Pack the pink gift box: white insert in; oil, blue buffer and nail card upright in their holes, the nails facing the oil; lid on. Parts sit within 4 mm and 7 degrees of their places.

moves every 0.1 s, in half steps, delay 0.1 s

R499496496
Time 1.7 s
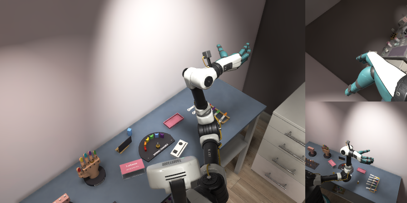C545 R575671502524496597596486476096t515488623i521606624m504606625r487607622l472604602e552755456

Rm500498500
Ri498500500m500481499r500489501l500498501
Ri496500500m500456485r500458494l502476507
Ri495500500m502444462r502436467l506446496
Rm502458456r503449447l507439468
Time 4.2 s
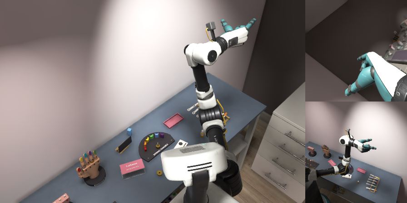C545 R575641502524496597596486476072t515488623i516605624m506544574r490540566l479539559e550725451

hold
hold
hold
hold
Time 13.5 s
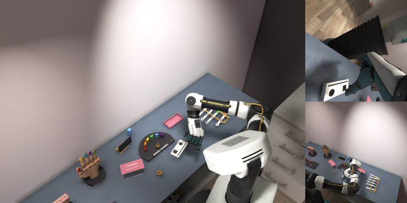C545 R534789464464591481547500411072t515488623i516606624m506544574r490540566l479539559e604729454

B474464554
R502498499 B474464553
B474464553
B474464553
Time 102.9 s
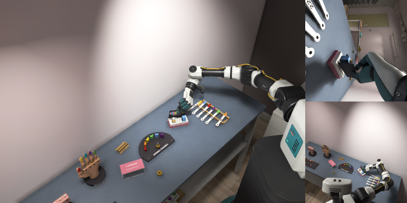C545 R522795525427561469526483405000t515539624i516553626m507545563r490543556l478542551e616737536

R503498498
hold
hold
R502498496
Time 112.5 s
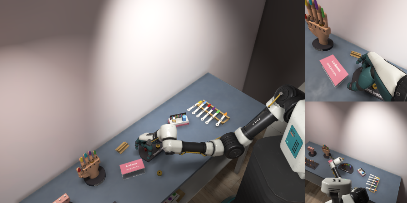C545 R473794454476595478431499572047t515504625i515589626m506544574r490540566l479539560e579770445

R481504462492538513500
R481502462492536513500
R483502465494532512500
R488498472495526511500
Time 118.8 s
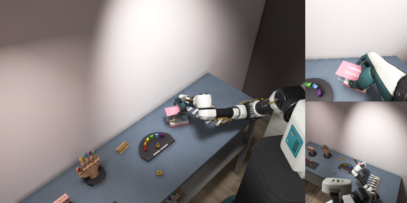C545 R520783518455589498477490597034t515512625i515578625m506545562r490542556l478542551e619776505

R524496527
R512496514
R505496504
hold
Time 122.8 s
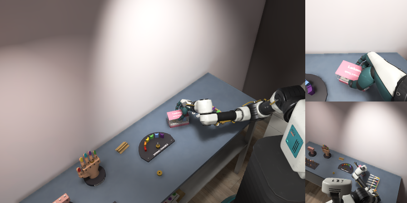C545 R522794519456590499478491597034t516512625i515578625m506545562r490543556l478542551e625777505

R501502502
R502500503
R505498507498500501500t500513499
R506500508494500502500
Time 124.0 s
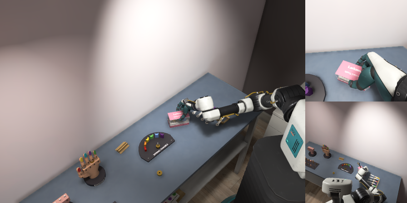C545 R523798522454588488478501598034t515512625i515578625m506545562r490543556l478542551e630769515

hold
hold
R500496500500490500500
R498496501501478502500
R498496501501472502500
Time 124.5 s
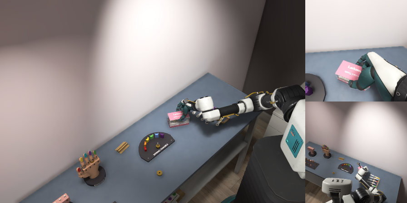C545 R523799522454588488476501597034t515512625i515578625m506545562r490543556l478542551e631769516

R499498498500474500500
R501496497500482500500
hold
R501496497500498500500
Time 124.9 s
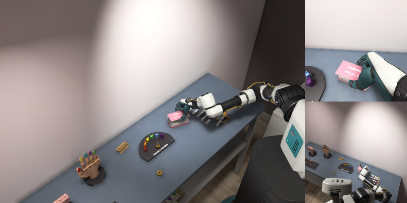C545 R523798522456588480460501592034t515512625i515578625m506545562r490543556l478542551e634757526

hold
hold
R499498498t500506500i501494500
R498496497t500499500i500499500
Rt500498500i500502500
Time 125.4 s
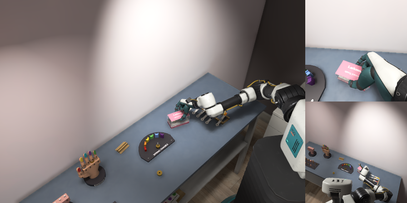C545 R523798522456588480460501591035t515512625i515578625m506545562r490543556l478542551e633757526

Rt500496500i500504500
R499496498t500494500i500509500m500499503r500499502l500499502
Rm500499506r500497503l500499504
Rt500498500i500504500r500498506l500499503
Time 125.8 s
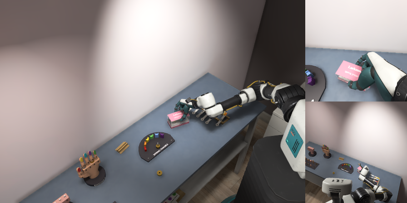C545 R523798522456588480460501591041t515508625i515583625m506545563r490542556l478541552e633758526

R501496497m500500506r500499504l501499505
Rm500500506
R501492497m500500505r500500502l501499504
R501486497m500500503r500500502
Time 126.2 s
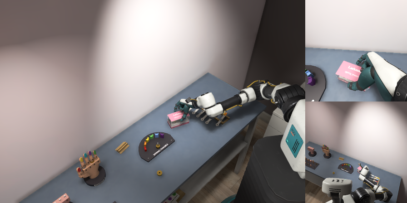C545 R523798522456588480460501591045t515506625i515587625m506544571r490540562l478540557e633757526

R501472497r500500502
R501456497m500500501r500500502
R498440489500504500500r500500502
R496428476500510500500r500500502
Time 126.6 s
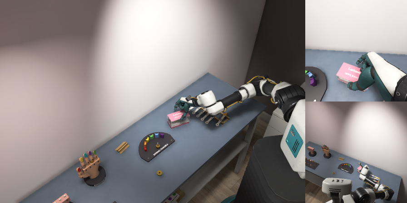C545 R523793522456588480460501592045t515506625i515587625m506544574r490540564l479539559e632750531

R494434470500514500500
R493454466500516500500
R493476466500514500500
R495488467500512500500
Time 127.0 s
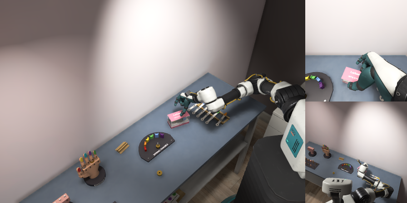C545 R522782517454588484468501595045t515506625i515587625m506544574r490540566l479539559e627754528

R497494478502508499500
R498498487502506499500
hold
hold
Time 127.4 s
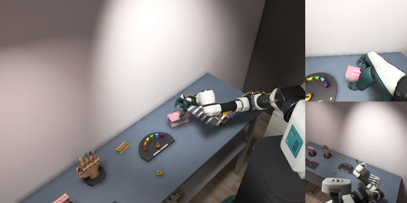C545 R521781513454588487473501596045t515506625i515587625m506544574r490540566l479539559e622770514

hold
hold
hold
hold
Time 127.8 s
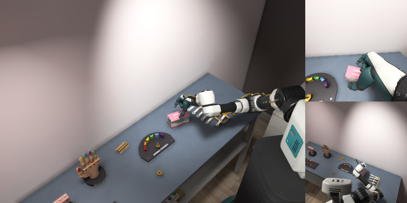C545 R521781513454588487474501597045t515506625i515587625m506544574r490540566l479539559e622771513

hold
hold
hold
hold
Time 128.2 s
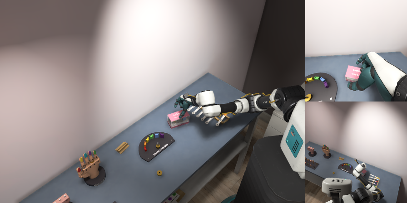C545 R521781513454588487474501597045t515506625i515587625m506544574r490540566l479539559e622771513

done
